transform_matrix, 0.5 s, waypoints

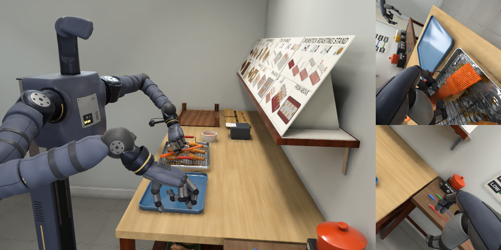R 585 -335 1068, 13 6 -99, 90 42 14, 54, tips 15 12 124, 23 81 125, 6 82 126, -10 40 66, -22 39 60. L 397 283 954, 39 9 -91, -23 97 0, 8, tips 18 -30 107, 19 -61 107, 6 -45 63, -10 -43 57, -22 -41 51. Base. Camera 804 -969 1471, -27 92 -28, 96 29 1
right matrix: -0.420 0.898 0.128 0.585 0.907 0.417 0.056 -0.335 -0.003 0.140 -0.990 1.068; gripper: 0.054; thumb: 0.015 0.012 0.124; index: 0.023 0.081 0.125; middle: 0.006 0.082 0.126; ring: -0.010 0.040 0.066; little: -0.022 0.039 0.060
left matrix: -0.891 -0.226 0.395 0.397 -0.206 0.974 0.093 0.283 -0.405 0.001 -0.914 0.954; gripper: 0.008; thumb: 0.018 -0.030 0.107; index: 0.019 -0.061 0.107; middle: 0.006 -0.045 0.063; ring: -0.010 -0.043 0.057; little: -0.022 -0.041 0.051
base: 0.000 0.000 0.000

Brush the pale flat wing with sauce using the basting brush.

right matrix: -0.420 0.898 0.128 0.585 0.907 0.417 0.057 -0.335 -0.002 0.140 -0.990 1.067; thumb: 0.015 0.012 0.125; ring: -0.010 0.041 0.066; little: -0.021 0.039 0.060
left matrix: -0.887 -0.226 0.404 0.418 -0.206 0.974 0.091 0.287 -0.414 -0.003 -0.910 0.960; gripper: 0.000; thumb: 0.018 -0.035 0.105; index: 0.019 -0.057 0.105; middle: 0.006 -0.045 0.064
